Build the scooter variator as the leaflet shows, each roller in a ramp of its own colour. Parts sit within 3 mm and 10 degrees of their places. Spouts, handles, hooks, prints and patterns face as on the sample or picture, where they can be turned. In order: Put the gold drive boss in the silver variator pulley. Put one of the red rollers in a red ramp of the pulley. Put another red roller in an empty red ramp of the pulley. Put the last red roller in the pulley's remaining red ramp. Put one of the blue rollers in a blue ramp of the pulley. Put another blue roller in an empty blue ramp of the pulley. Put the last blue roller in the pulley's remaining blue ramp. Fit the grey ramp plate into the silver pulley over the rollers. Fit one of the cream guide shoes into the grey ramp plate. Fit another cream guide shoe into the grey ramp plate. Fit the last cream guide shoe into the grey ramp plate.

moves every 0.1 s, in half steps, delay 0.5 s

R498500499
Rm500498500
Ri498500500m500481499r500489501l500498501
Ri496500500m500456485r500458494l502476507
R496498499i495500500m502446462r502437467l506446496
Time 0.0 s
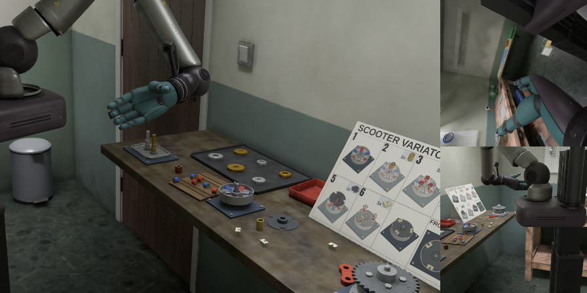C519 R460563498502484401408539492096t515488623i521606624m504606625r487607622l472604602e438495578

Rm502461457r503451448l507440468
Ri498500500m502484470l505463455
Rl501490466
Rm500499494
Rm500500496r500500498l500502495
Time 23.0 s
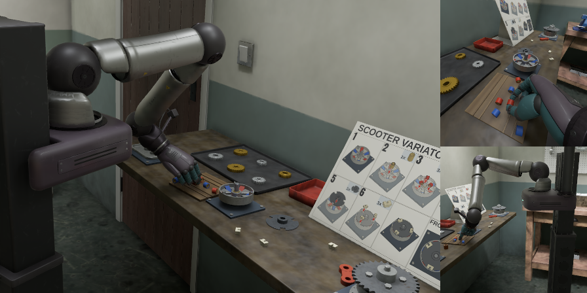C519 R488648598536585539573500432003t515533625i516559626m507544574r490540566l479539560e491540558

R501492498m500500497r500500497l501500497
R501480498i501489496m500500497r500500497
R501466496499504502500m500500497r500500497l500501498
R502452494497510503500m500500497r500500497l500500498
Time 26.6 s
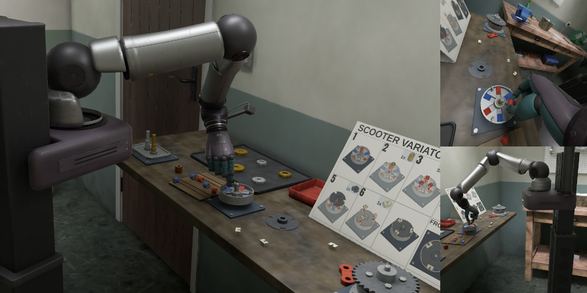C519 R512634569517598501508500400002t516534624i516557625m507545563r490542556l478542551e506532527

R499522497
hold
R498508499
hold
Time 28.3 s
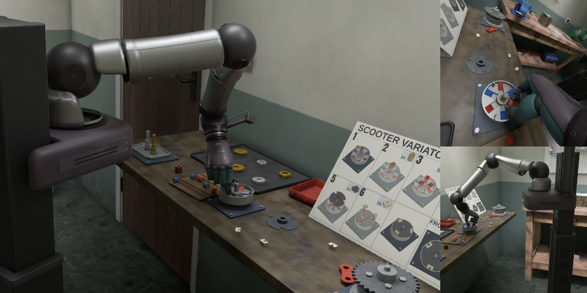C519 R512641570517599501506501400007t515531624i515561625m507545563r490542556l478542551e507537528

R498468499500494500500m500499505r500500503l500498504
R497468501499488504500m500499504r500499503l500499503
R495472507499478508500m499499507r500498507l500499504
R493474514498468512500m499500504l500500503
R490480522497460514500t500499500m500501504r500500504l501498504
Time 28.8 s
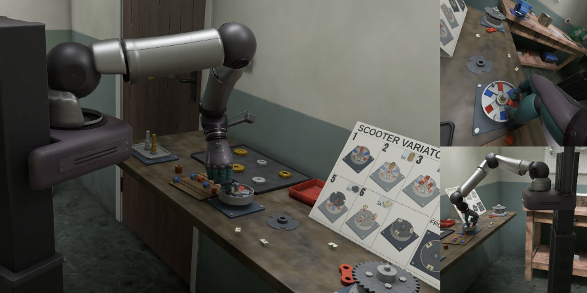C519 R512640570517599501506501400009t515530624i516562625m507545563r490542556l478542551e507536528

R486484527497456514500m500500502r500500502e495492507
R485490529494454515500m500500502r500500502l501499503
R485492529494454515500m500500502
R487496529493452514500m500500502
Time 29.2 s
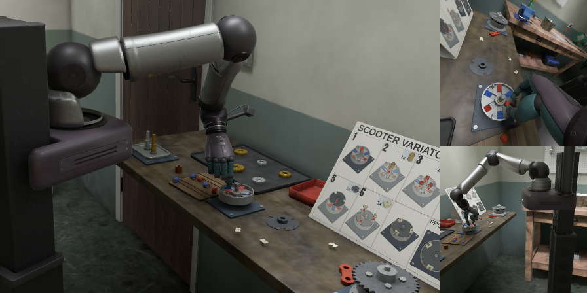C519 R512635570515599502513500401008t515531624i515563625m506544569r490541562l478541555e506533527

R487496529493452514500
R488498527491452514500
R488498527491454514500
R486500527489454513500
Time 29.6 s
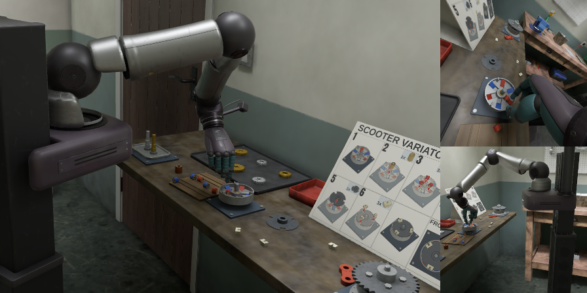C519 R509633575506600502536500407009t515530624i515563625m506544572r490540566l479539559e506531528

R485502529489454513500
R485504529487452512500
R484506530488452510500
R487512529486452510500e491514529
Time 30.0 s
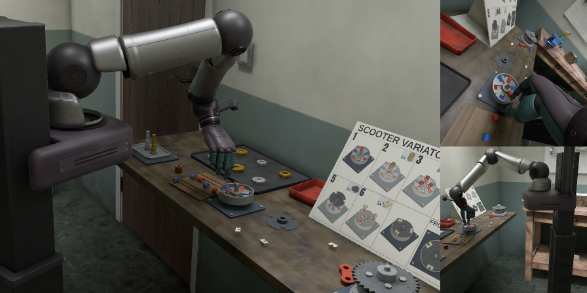C519 R507633579498600498559500419009t515530624i515563625m506544574r490541566l479539560e504530531

R485516529486454508500
R486520525486456508500
R489522519487462506500
R493520512490470505500
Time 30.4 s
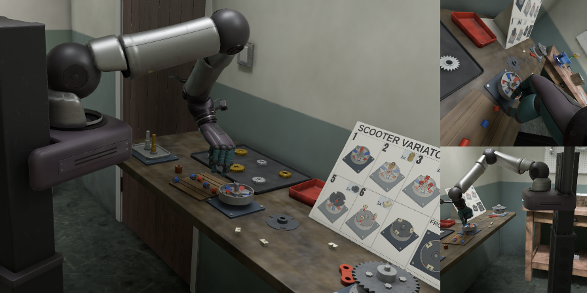C519 R505633584492599490577500436009t515530624i515563625m506544574r490541566l479539560e503530534

R496518505493478502500
hold
hold
hold
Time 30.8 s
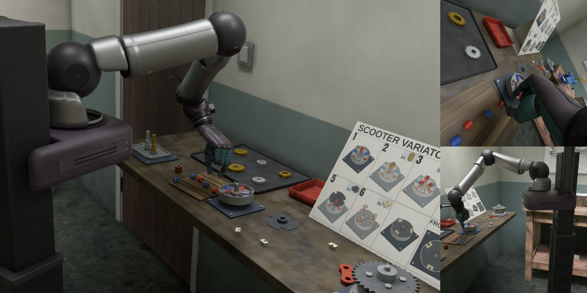C519 R503635587491598482589500455009t515530624i515563625m506544574r490541566l479539560e501532539

hold
hold
hold
hold
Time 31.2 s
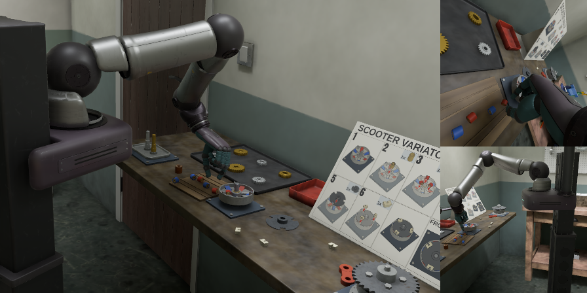C519 R502638589492597476595500468009t515530624i515563625m506544574r490541566l479539560e500533542

R502508494500498500500t500498500i500503500
R504520489
R506534485499496502500
R506540483
R505540487
R503532493
R500520496
R499510497
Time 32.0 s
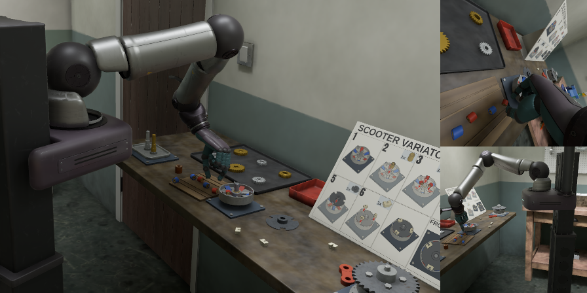C519 R503640589493597476595500470011t515528624i515565625m506544574r490541566l479539560e501534542

hold
hold
hold
Rt500505500i500495500
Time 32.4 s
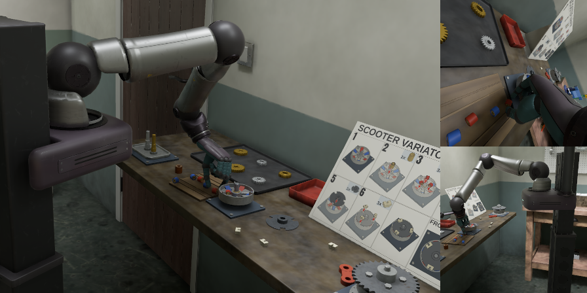C519 R503646587492596475596500471012t515528624i515566625m506544574r490541566l479539560e501537542

hold
Ri500495500
Rt500504500i501494500
Ri501495500
Rt500501500
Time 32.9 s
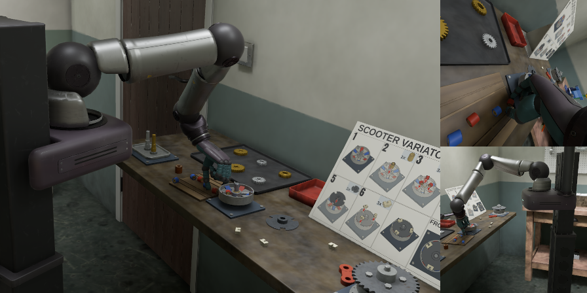C519 R503647586492597475596500471012t515528624i515566625m506544574r490541566l479539560e501538542

Rt500503499i500495498l500500499
Rt501508498i501492497m500500497r500500497l500500498
R501496498t501512496i502489496l501500497
R501486498i502490496m500500497r500500497
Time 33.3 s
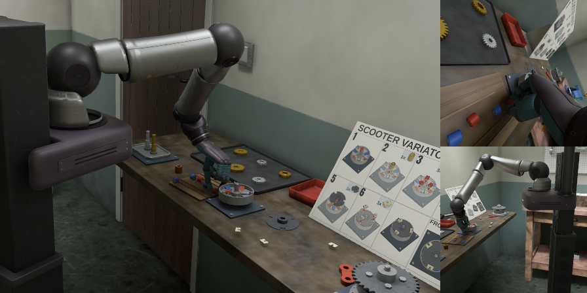C519 R503647586492597475596500471005t515533624i515561626m506544574r490541566l479539560e501538542

R501470498503500499500t501512496i502489496m500500497r500500497l501501497
R502448494510502497500m500500497r500500497e506462472
R511432487517506494500t501511497m500500497r500500497l500500498e511448453
R532426471527512491500m500500497r500500497l500500498e517438425
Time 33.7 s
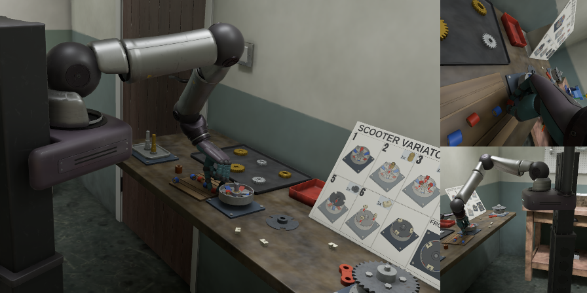C519 R503647587492597475596500471003t515533624i516558626m506544574r490540566l479539559e501538542

R555432456534516489500e521436405
R572452446537518486500m500500497r500501497l500501498e522448397
R577476441535518487500e519466403
R566498450528514489500m500500497e515486425
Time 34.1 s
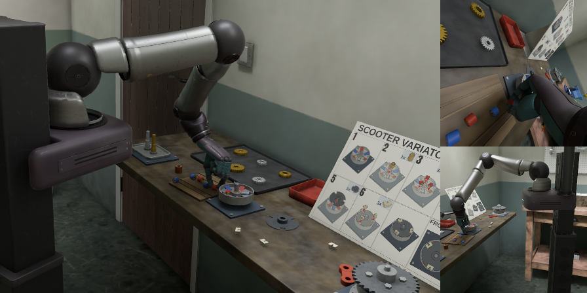C519 R504645587492597476596500471001t515534624i516557625m506544570r490540562l479540556e501536541

R548510463520510493500m500501498r499501499l500501499
R527510478
R513506488
Rt502511497r500501499
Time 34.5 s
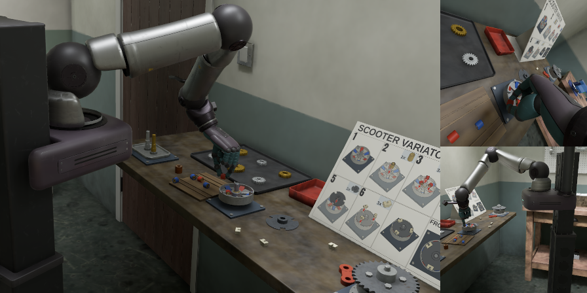C519 R511634582497600493593500464002t515534624i516557625m507544566r490541558l479540553e504526528

R501500496501500498500
hold
hold
R498498499
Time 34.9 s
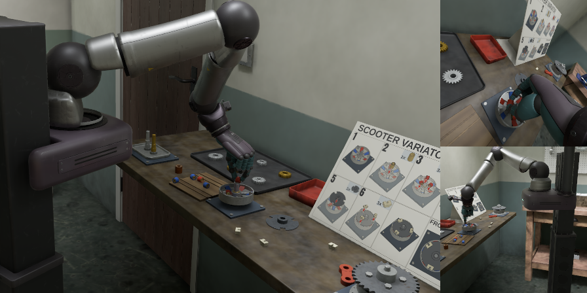C519 R520634576502600506591501458002t515534624i516557625m507545563r490542556l478541551e506524518

hold
hold
R498508499500504500500
R499520497500508500500
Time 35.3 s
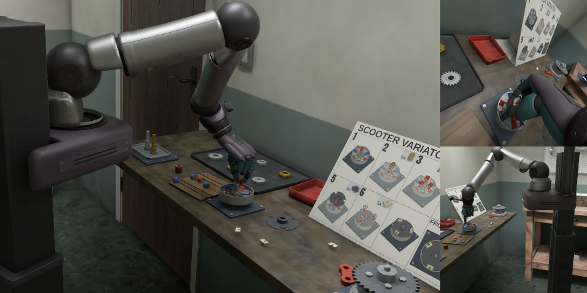C519 R521634575502600507591501458002t516534624i516557625m507545563r490543556l478541551e507524517

R499526497
R497528497500506500500
R498524499
R498522499
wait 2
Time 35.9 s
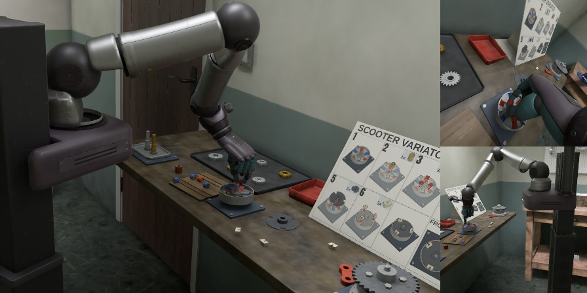C519 R521635576503600507590500457002t516534624i516557625m507545563r490543556l478541551e507525518

hold
hold
Rt501509498i501492498
Rt500503499i500497499
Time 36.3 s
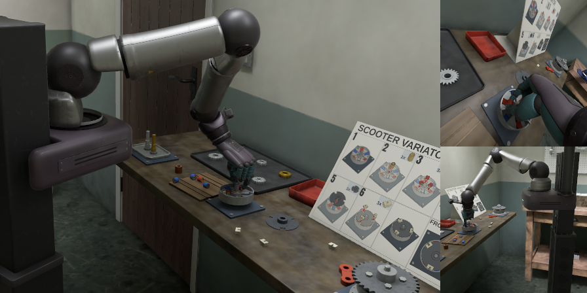C519 R521640575503600506589501454002t516534624i516557625m507545563r490543556l478541551e507529519

Rt500499500i500501500
Rt500496500i500503500
Ri500503500
hold
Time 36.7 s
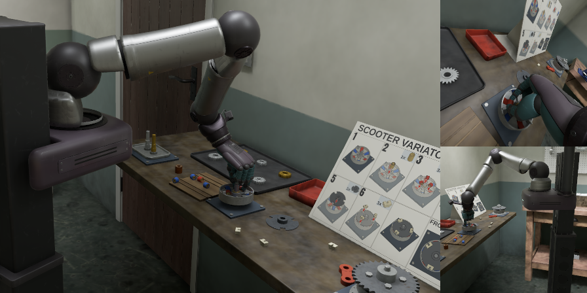C519 R521641575503600506589500454002t516534624i516557625m507545563r490543556l478541551e507529520

Ri499502500m500501503r500498503l500499503
Rm500499506r500498506
Ri499501500m500497506r500499505l501497504
R499488497m500499506l501499504
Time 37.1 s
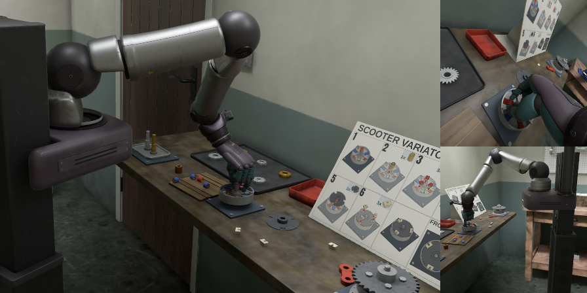C519 R521641575503600506589500454006t515532624i516560626m507545563r490543556l478541551e507529520

R498476499m499501504r500500502l501499504
R493462502503502499500m499501503r500500502l500501503
R485456507508504496500m500500502r500500502l500500502e495476490
R462456522515508493500r500500502e493480502
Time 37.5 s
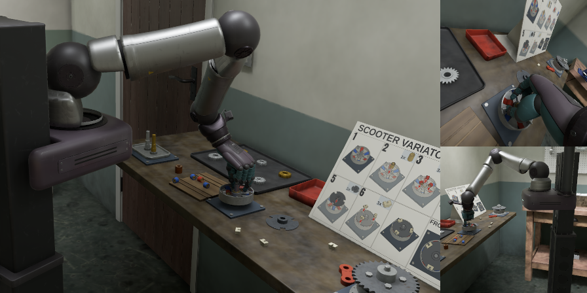C519 R521641575503600506589500454008t516531624i515563626m507544567r490540560l478540554e507529520

R441460538524512488500m500500502r500500502e493492519
R421472552530514483500r500500502e490504543
R409482560534516478500m500500501e489518562
R404494562534516477500e485530580
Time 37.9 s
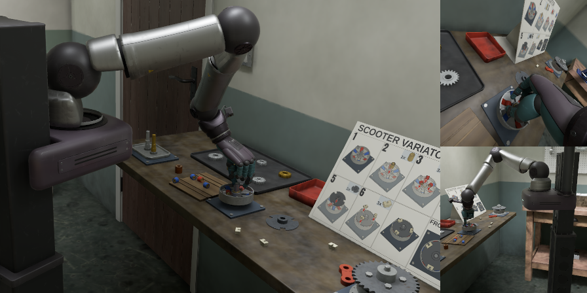C519 R520637576503600507589500453008t516530624i515563626m506544572r490541563l479539558e507527519

R403500564535518475500e481542591
R403508564535518475500e475554600
R404518562535518475500
R413532555533516476500
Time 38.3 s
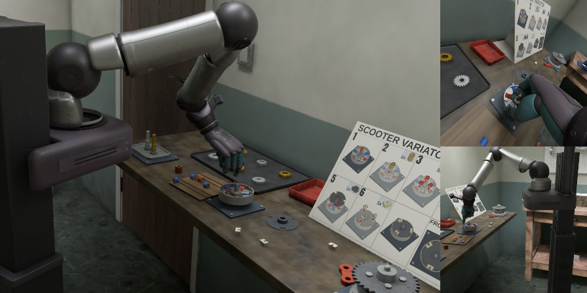C519 R512631582511598519585501448008t516530624i515563626m506544574r490541566l478539559e506525521

R427544545527514478500
R449548532522510482500
R468544518515506489500
R485530507
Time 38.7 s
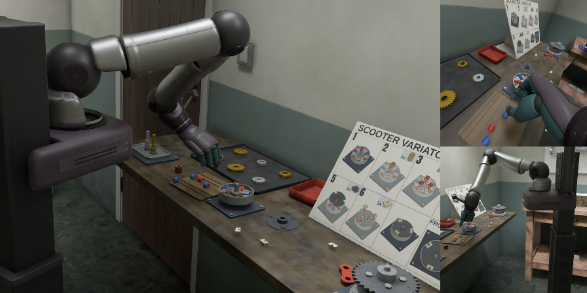C519 R498631593526590535580500440008t516530624i515563626m506544574r490541566l478539559e503531534

R494514500503502497500
hold
hold
hold
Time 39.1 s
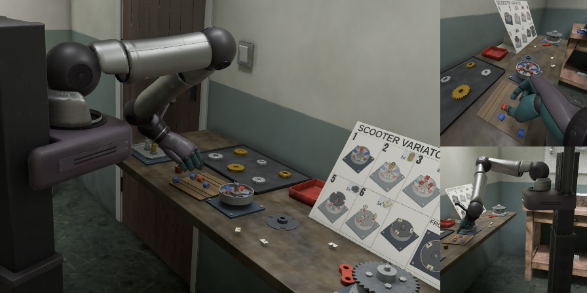C519 R488637600538582544576500435008t516530624i515563626m506544574r490541566l478539559e497542550

hold
hold
hold
R509506504
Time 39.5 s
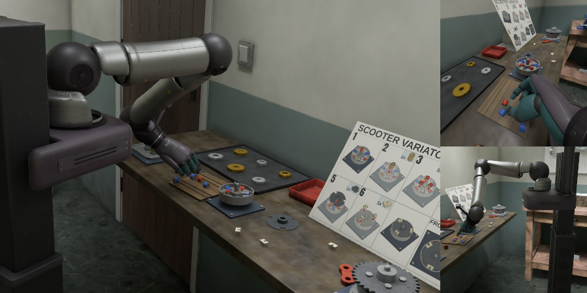C519 R486640601541579546575500434008t516530624i515563626m506544574r490541566l478539559e495546553

R520514510
R529524515502498501500
R530532516
R524534511
R515530506500498500500
R506520502
hold
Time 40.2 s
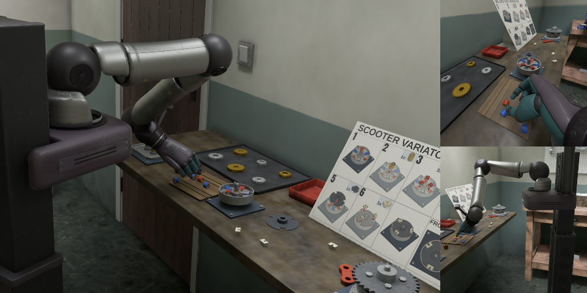C519 R487641602541579546575500434008t516530624i515563626m506544574r490541566l478539559e495546553

hold
hold
hold
Rt500505500i501494500
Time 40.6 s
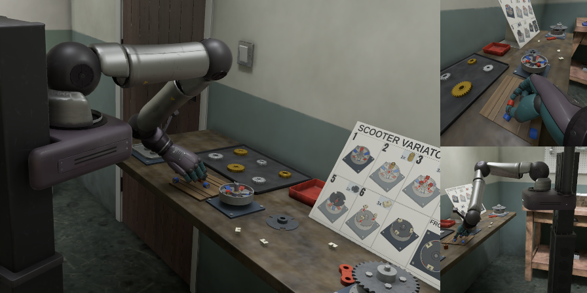C519 R491647604540579547576500434008t516530624i515563626m506544574r490541566l478539559e495549553

hold
Rt500505500i501493500
Rt499501499i500497499
Rt500506498i501493497m500500499r500500499
Rt501511497i502490496m500500497r500500497l501500497
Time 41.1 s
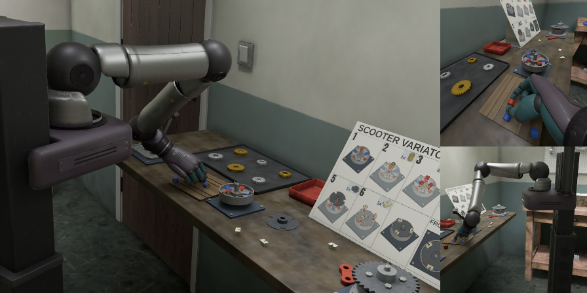C519 R491648605540579547576500435008t516531624i515563626m506544574r490541566l478539559e495550553

R501496498t501512496i502489496
R501486498t501512496m500500497r500500497e505498493
R501474498m500500497r500500497l501501498
R501460496499494502500m500500497l501501498
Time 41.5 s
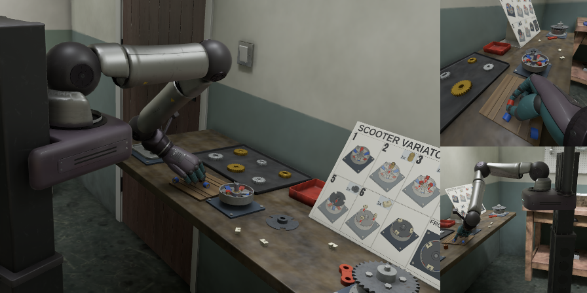C519 R491648605540579547576500435003t515533625i516558626m506544574r490541566l478539559e495550553

R503448493497486503500m500500497r500500497l500500498
R507436486494476504500m500500497l500500498
R510428478491466507500t502511497m500500497r500501497l500500498
R517428466489460507500
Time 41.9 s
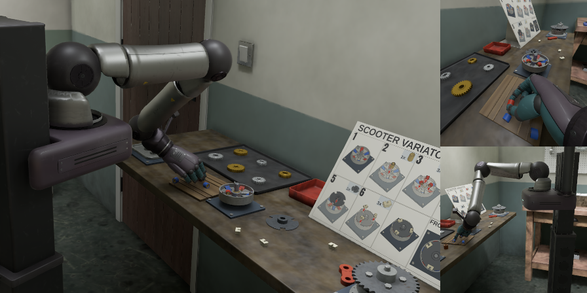C519 R492647605540579547576500435001t515534624i516557625m506544571r490540562l479539556e495550553

R523434455486456508500m500500497r500501498l500501498
R527446444485454507500e521408403
R530460437483454506500e517416397
R530472432483454504500m500501499r499501499l500501499
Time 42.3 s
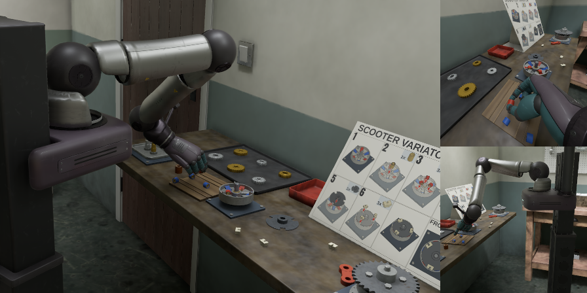C519 R492639604535581548581500441001t515534624i516557625m507544567r490540559l479540553e497543550

R530482430483454504500
R530488432484454503500
R530494432484452503500
R532496433482452502500
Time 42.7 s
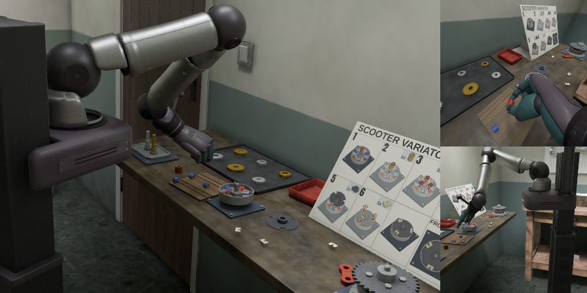C519 R495629597520585548592500462002t516534624i516557625m507544564r490541557l479541551e501528537

R533498434483454500500
R537498437484454498500e484454423
R538498437484454498500e482460427
R545498442482454496500e482462434
